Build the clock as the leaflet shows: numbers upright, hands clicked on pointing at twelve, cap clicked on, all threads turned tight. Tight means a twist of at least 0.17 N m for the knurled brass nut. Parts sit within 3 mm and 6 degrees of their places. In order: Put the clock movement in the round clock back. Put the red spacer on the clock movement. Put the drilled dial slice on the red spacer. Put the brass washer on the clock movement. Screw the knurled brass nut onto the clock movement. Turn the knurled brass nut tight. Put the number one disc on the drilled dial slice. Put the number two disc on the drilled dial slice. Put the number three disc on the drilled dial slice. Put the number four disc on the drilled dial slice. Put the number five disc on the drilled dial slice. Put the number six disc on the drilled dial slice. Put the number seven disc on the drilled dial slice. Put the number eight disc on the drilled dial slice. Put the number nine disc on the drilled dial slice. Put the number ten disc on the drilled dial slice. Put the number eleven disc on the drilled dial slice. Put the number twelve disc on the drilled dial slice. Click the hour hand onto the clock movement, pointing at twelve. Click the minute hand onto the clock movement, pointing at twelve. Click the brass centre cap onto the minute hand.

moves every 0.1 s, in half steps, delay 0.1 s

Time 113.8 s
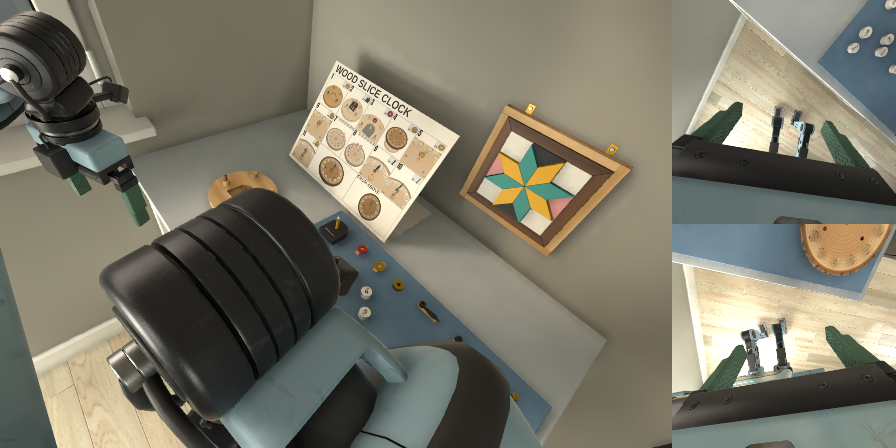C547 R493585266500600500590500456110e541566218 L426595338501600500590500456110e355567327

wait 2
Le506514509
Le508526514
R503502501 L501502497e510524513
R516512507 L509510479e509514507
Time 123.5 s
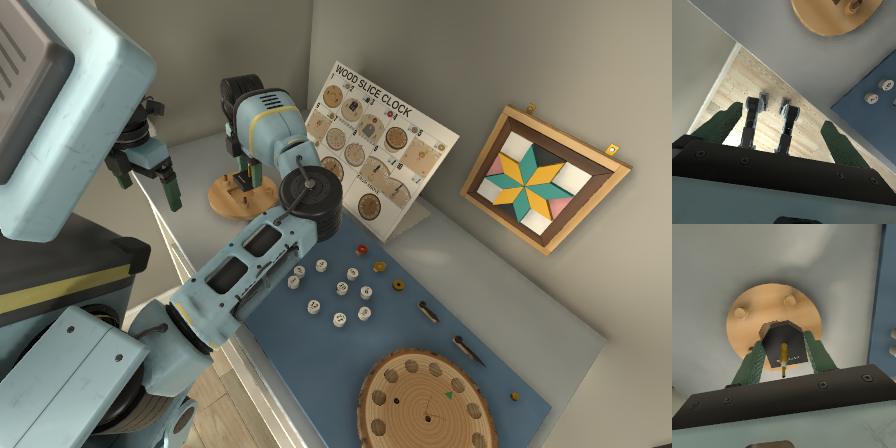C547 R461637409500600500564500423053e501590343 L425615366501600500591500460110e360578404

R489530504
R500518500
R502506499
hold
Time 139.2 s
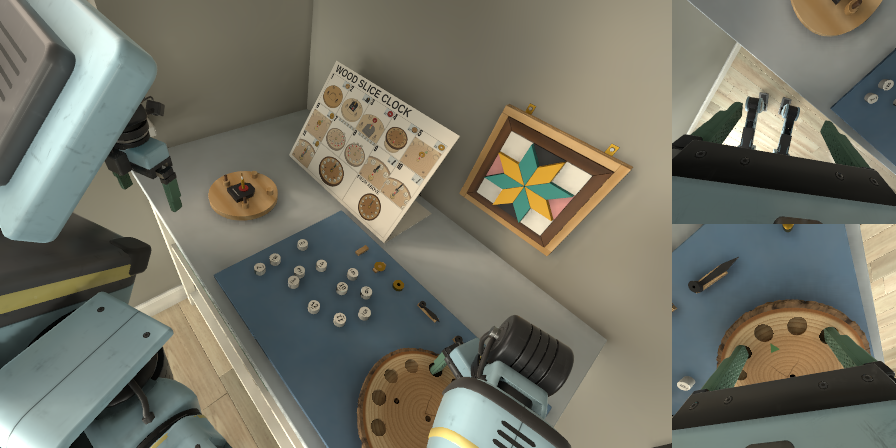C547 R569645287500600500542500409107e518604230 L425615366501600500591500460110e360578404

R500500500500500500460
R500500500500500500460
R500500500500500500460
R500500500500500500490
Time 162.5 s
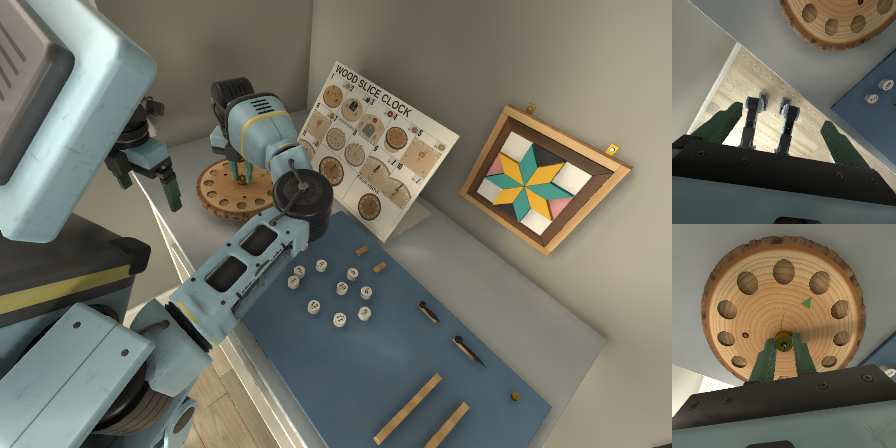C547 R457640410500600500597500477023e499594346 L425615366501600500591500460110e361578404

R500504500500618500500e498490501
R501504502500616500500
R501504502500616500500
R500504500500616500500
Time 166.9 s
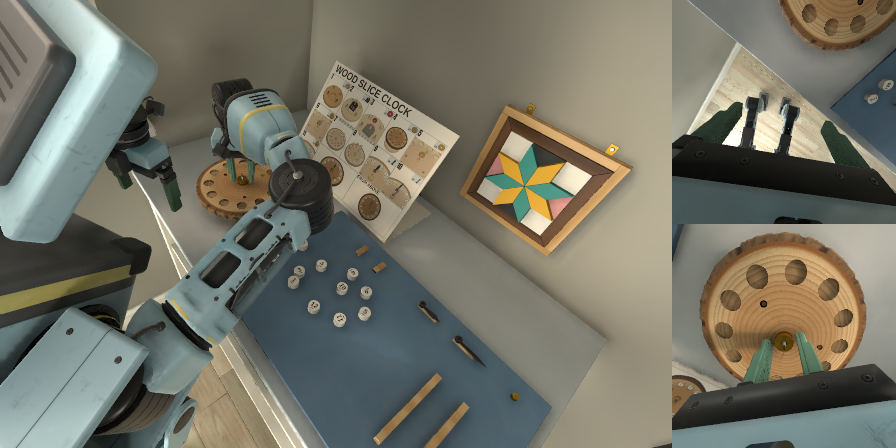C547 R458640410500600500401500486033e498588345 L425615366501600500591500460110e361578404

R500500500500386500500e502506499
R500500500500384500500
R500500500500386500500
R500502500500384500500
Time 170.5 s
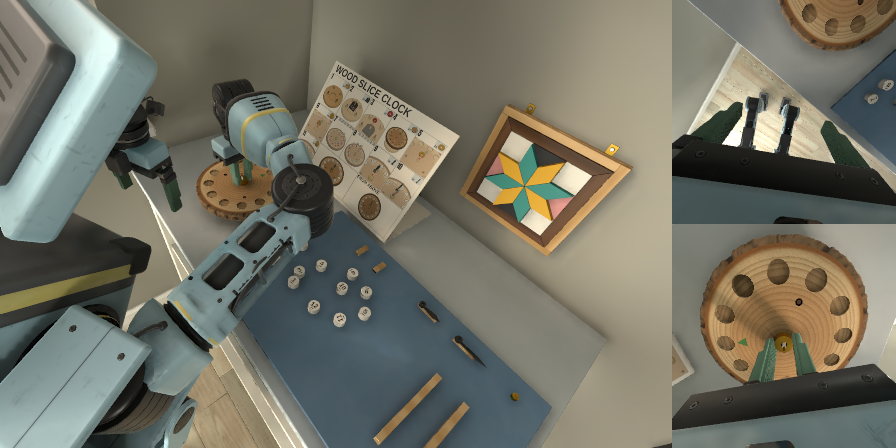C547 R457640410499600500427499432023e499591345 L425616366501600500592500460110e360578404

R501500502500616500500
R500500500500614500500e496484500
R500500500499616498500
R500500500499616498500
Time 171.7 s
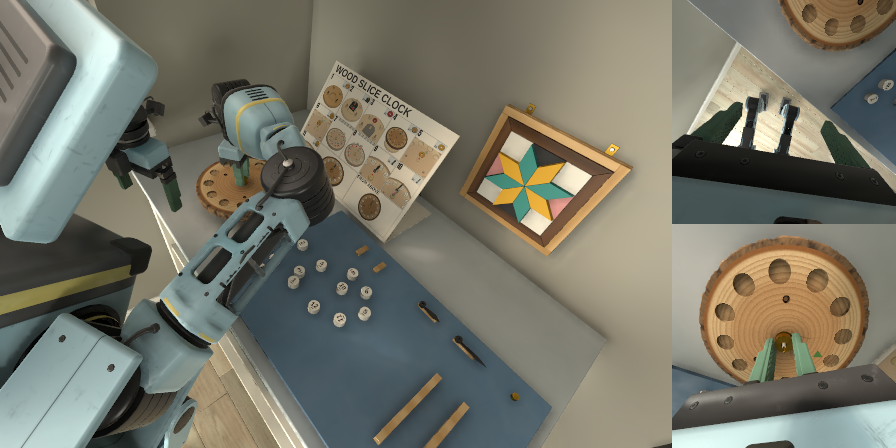C547 R458641410500600500527500596023e497582344 L425615366501600500591500460110e361578404

R500498500500562500500
R500498500502528499500
hold
hold
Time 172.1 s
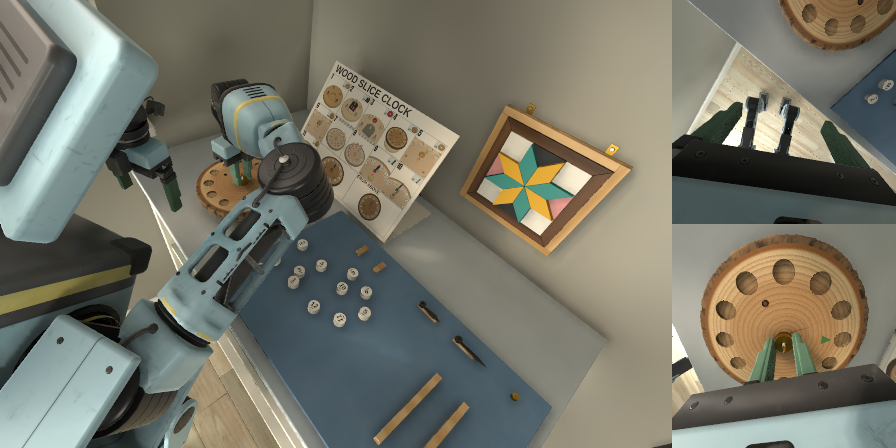C547 R458641410501600500560500580023e496581344 L425615366501600500591500460110e361578404

hold
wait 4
R501496502500502500510
hold
hold
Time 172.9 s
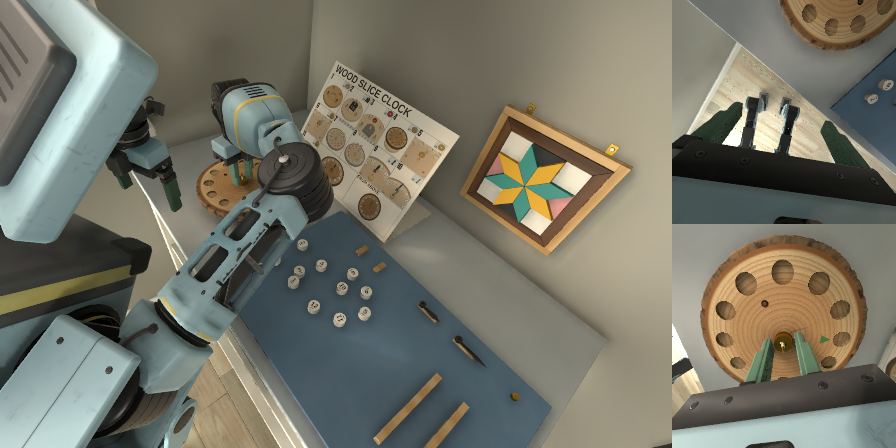C547 R458640411501600500561500579033e496581344 L425615366501600500591500460110e361578404

R499502498
R500502500500482500500
R500502500500452500500
R500500500500424500500
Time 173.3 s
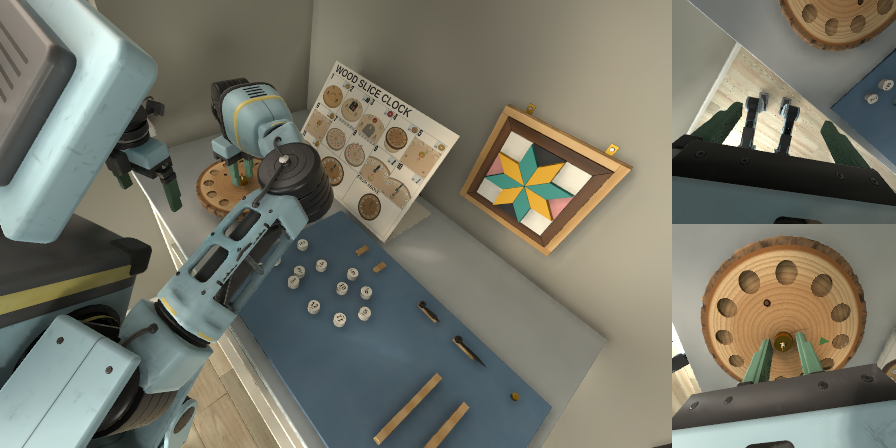C547 R458640411501600500553500585033e496581344 L425615366501600500591500460110e361578404

R502500499500402500500
R500500500500390500500e506512500
R500502500500386500500
R500500500500384500500
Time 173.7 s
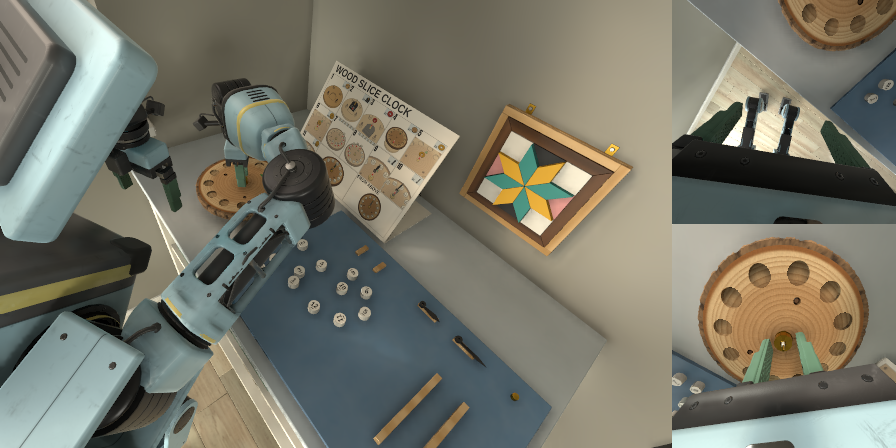C547 R458640411500600500481500598033e497584344 L425615366501600500591500460110e361578404

R500502500500384500500
R500500500502384499500
R499500498500384500500e503510501
R500500500500386500500
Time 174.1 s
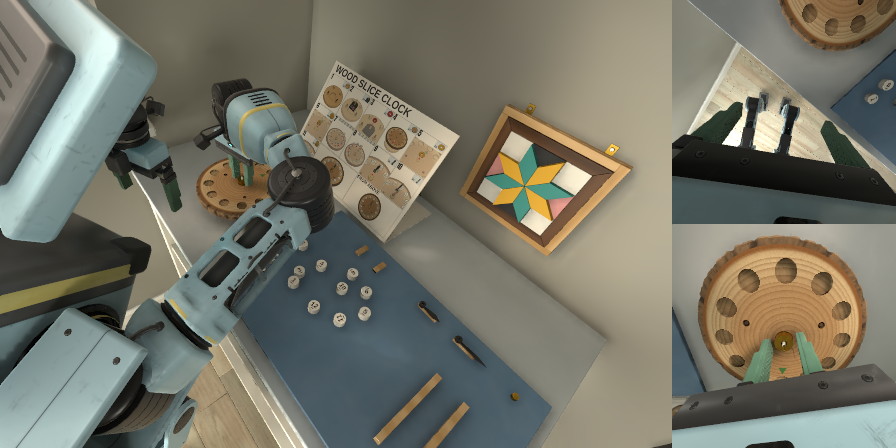C547 R458640410500600501413500549033e498587344 L425615366501600500591500460110e360578404

R498500501500386500500
R500502500500386500500
R500500500500384500500e501504502
R500500500500384500500
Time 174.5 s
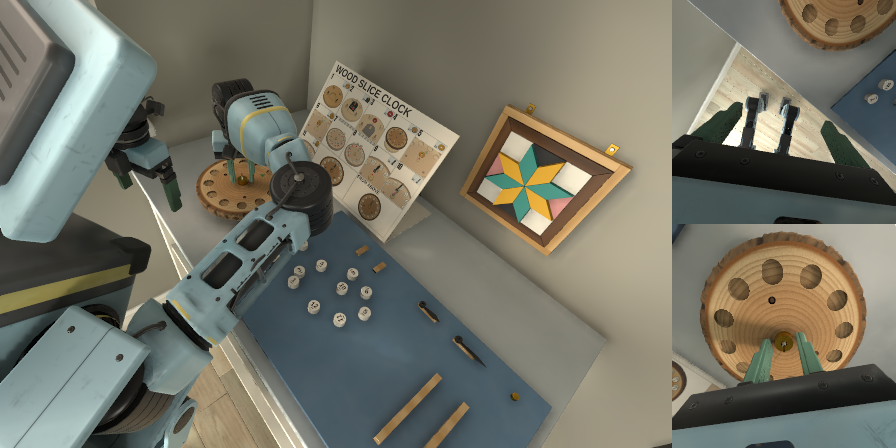C547 R458640411500600500406500465033e498590345 L425615366501600500591500460110e360578404

R500500500500384500500
R500500500500384500500
R500500500500386500500
R500500500501384502500
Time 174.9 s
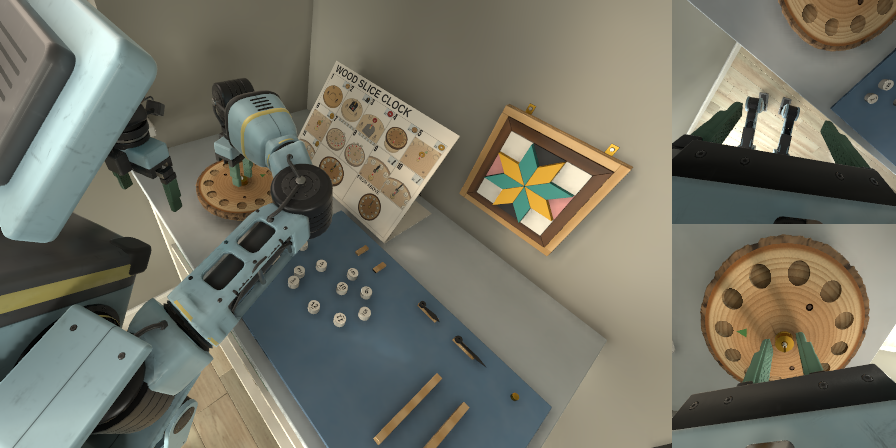C547 R458640411500600500466500406033e498591345 L425615366501600500591500460110e361578404

R500500500500384500500
R502500499500386500500e500502500
R500500500500386500500
R500500500500384500500
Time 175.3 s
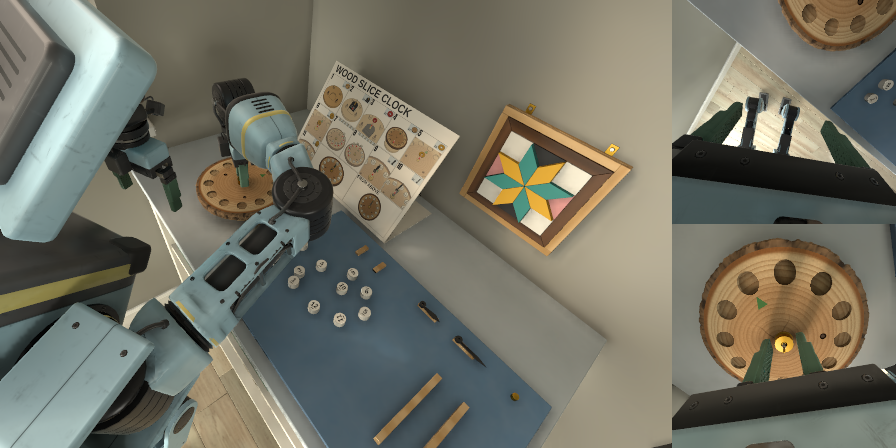C547 R458640410500600499549499413033e499593346 L425615366501600500591500460110e360578404

R500502500500384500500
R500500500500384500500
R500500500500386500500
R500500500500394500500
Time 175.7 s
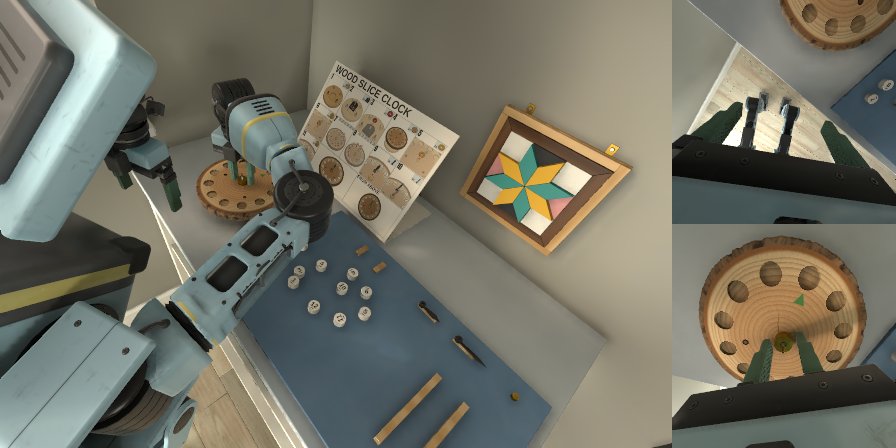C547 R458640410500600499598500482033e499595346 L425615366501600500591500460110e360578404

R500500500500410500500e500498500
R500500500500438500500
R500500500500472500500
R500500500500494500466
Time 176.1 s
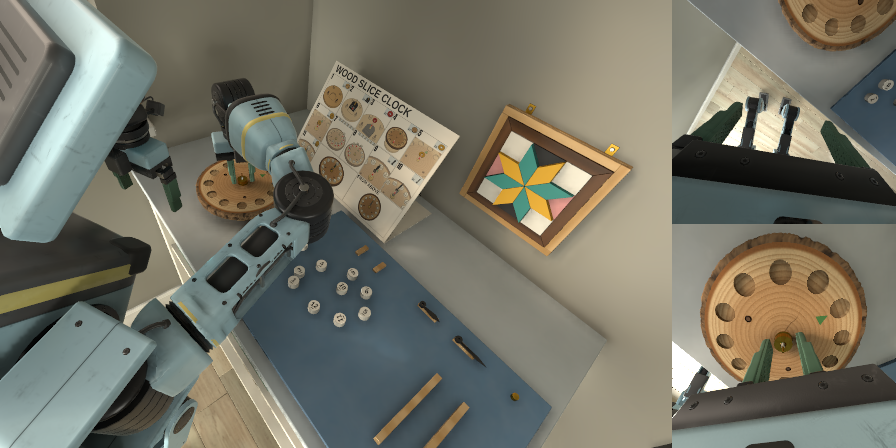C547 R458640410500600500593500538033e499596346 L425615366501600500592500460110e360578404

R500500500500500500500
hold
hold
R500500500500518500500
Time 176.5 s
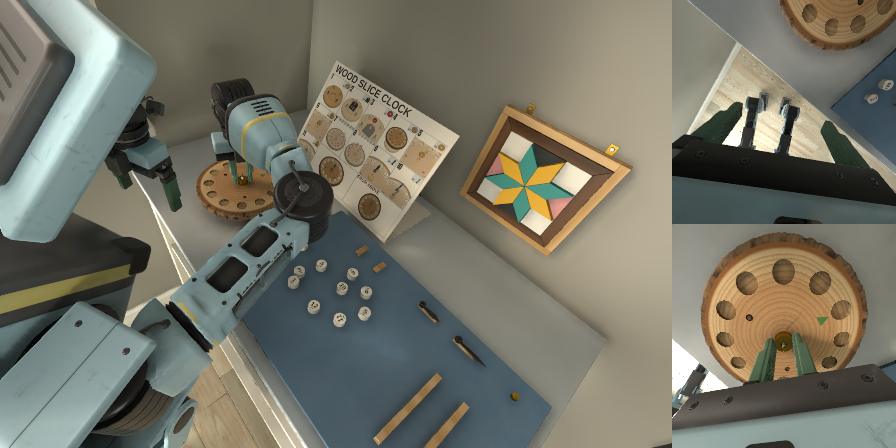C547 R458640410500600499592500539024e499596346 L425615366501600500591500460110e360578404

R500500500500546500500
R500500500500576500500
R500500500500600500500
R500500500500612500500
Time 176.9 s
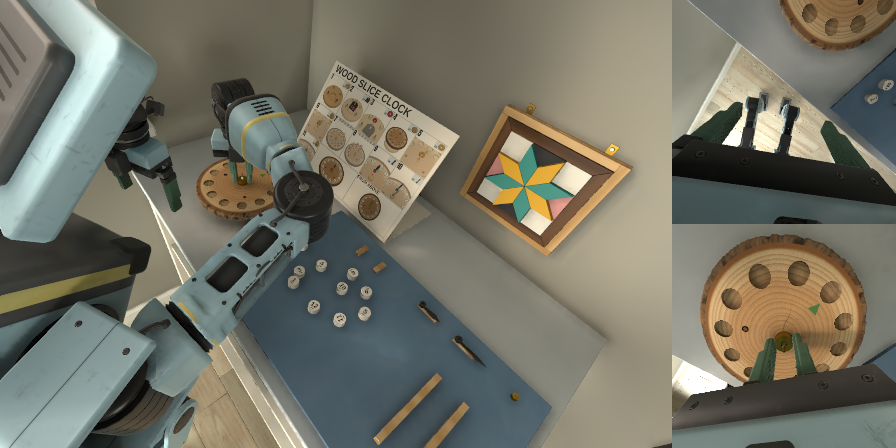C547 R458640410500600499600500498024e499595346 L425615366501600500591500460110e361578404

R500500500500614500500
R500500500500616500500e501490497
R500500500500616500500
R501500502500616500500
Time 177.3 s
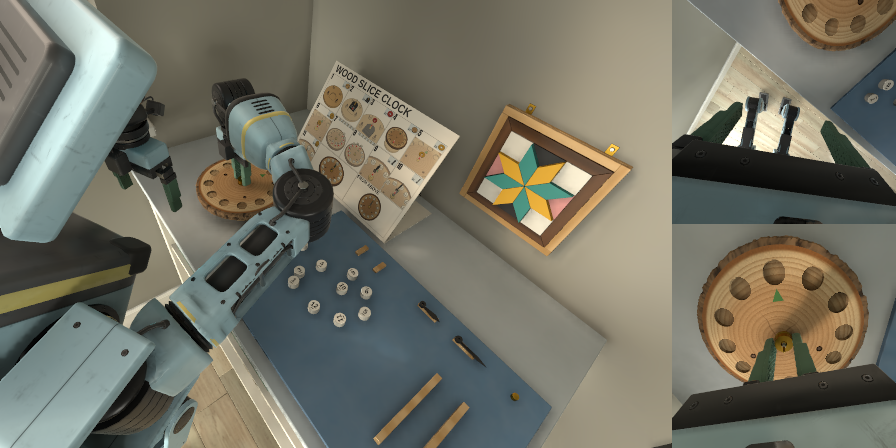C547 R458640410500600499563500422024e499594346 L425615366501600500591500460110e361578404

R501500502500614500500
R501500502500616500500e499486498
R500500500502616499500
R500500500502616499500
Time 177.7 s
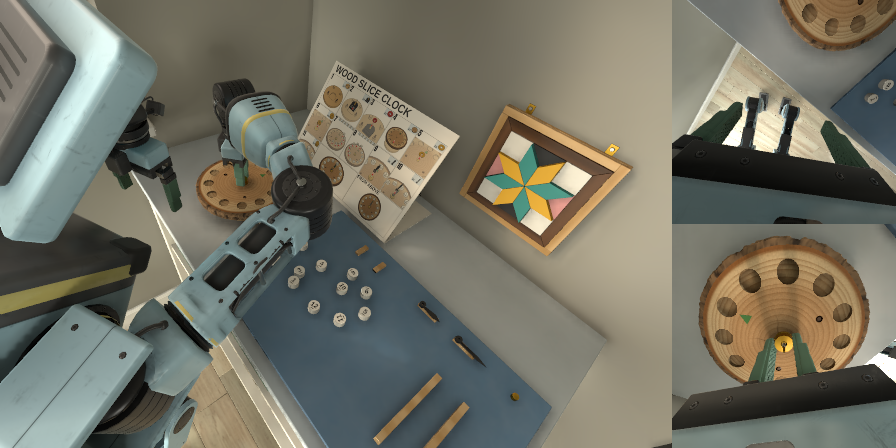C547 R458640410499600499482499402024e499592346 L425616366501600500591500460110e361578404

R501500502500614500500
R501500502500616500500
R501500502499616498500
R501500502500616500500
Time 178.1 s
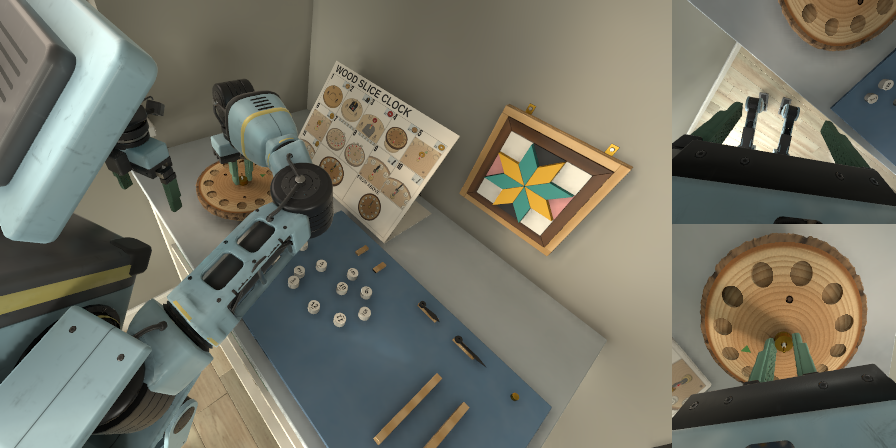C547 R457640410499600500413499450024e499591345 L425615366501600500591500460110e361578404

R501500502500614500500e500484494
R500500500500614500500
R500500500499616498500
R500498500499616498500
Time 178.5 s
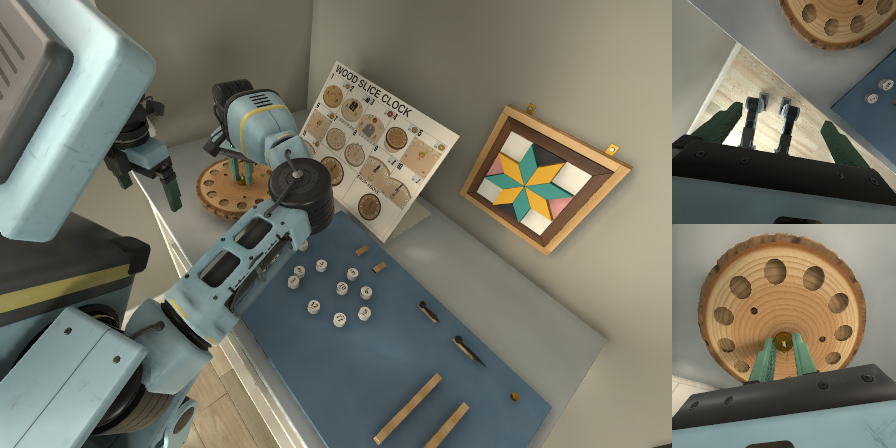C547 R458640410499600500406499534024e498588344 L425615366501600500591500460110e360578404

R500498500500614500500
R500498500500616500500
R500498500500616500500e493480498
R500498500500614500500
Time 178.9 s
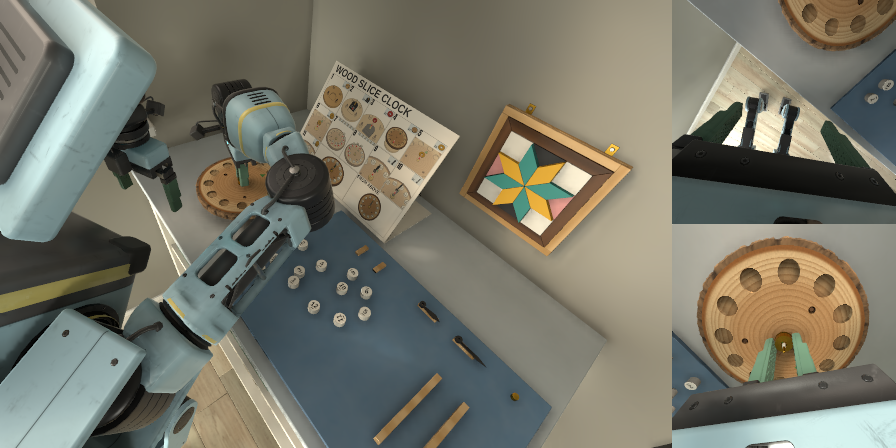C547 R458641410500600500465500594024e498586344 L425615366501600500591500460110e360578404

R500498500500614500500
R501498502500606500500
R501498502500590500500
R501498502500564500500
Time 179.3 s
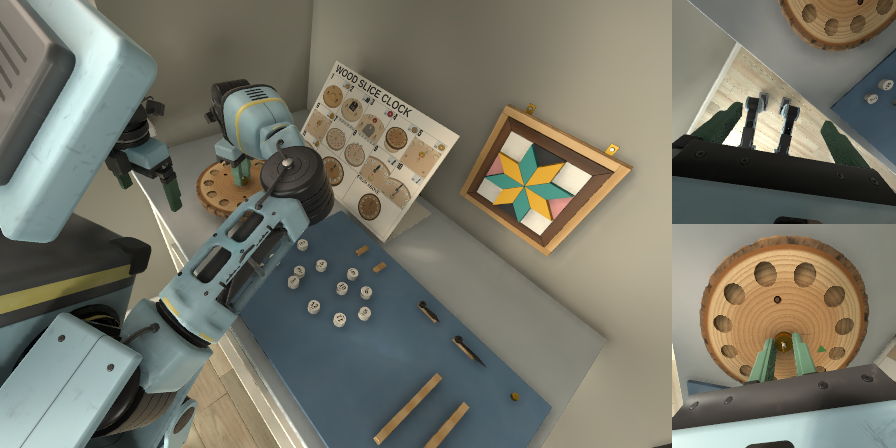C547 R458641410501600500543500590024e496582344 L425615366501600500591500460110e361578404

hold
R500498500502506499500
hold
hold
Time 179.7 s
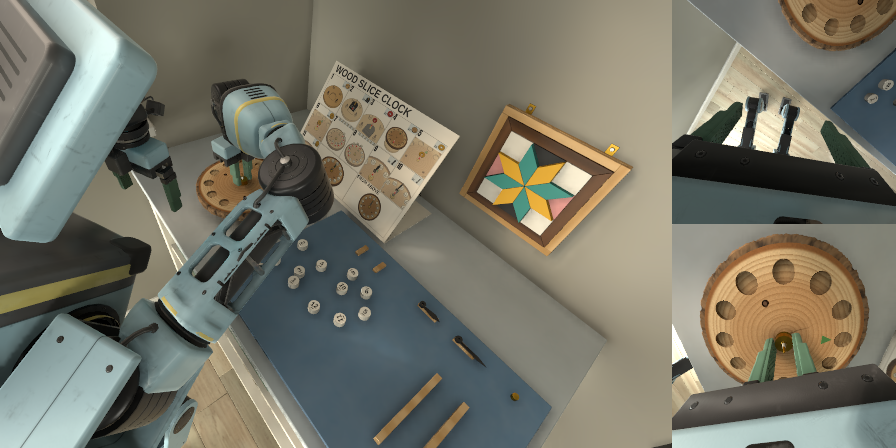C547 R458641410501600500561500580024e496581344 L425615366501600500591500460110e361578404

R501498502500500500510
R501498502500500500509
hold
hold
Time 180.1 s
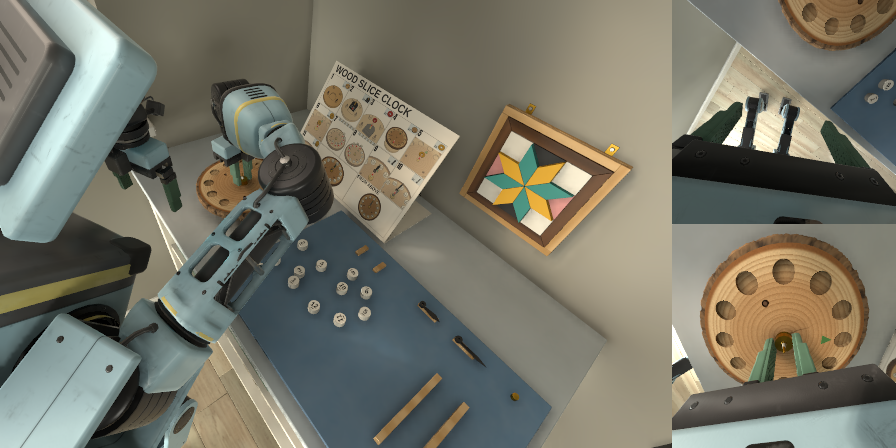C547 R458641410501600500561500580024e496581344 L425615366501600500591500460110e361578404

hold
hold
R499502498500484500500
R499502498500454500500
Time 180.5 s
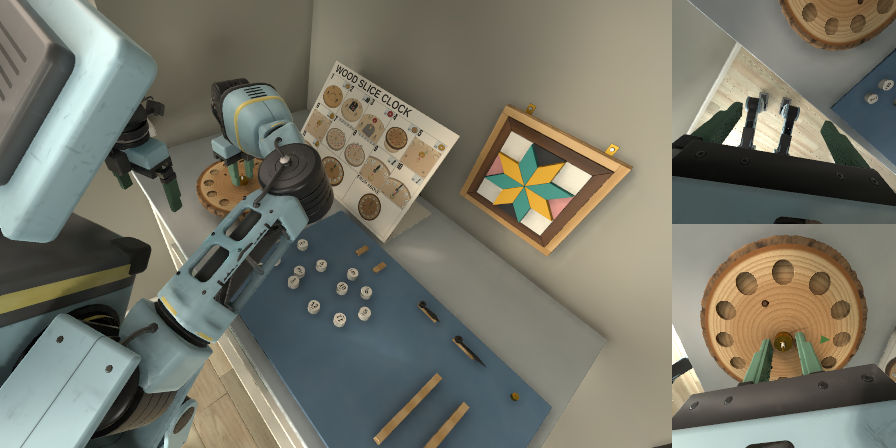C547 R458640411501600500559499580033e496581344 L425615366501600500591500460110e361578404

R500500500500424500500
R500500500500400500500
R500502500500388500500e504510500
R500502500500384500500
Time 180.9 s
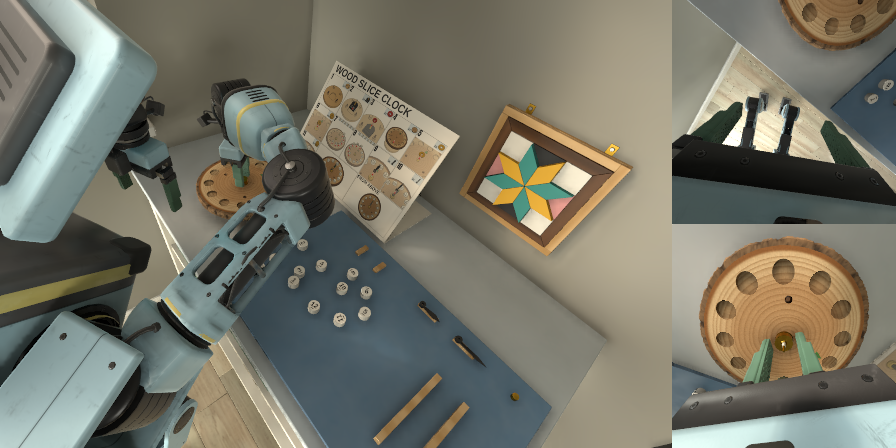C547 R458640410500600500502500600033e497583344 L425615366501600500591500460110e361578404

R500500500500384500500
R500500500500386500500
R500500500500386500500
R500500500500386500500
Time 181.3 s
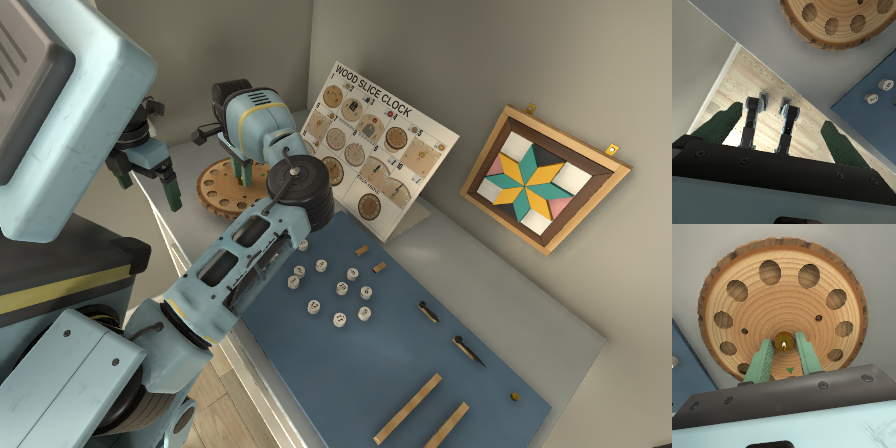C547 R458640410500600500425500566033e498586344 L425615366501600500591500460110e361578404

R500500500502384499500e501504502
R500500500500384500500
R500500500500384500500
R500502500500384500500
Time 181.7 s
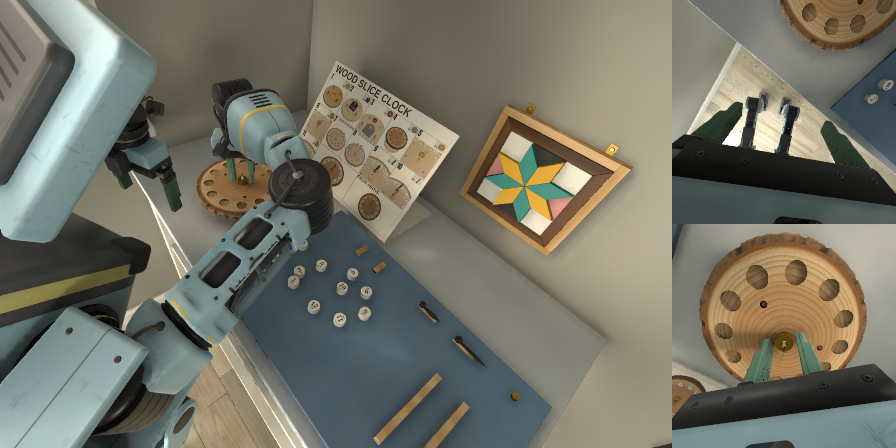C547 R458640410500600500401500486033e498588345 L425615366501600500591500460110e361578404

R500500500500384500500
R500500500500386500500
R500500500500386500500
R500500500500384500500e503504497
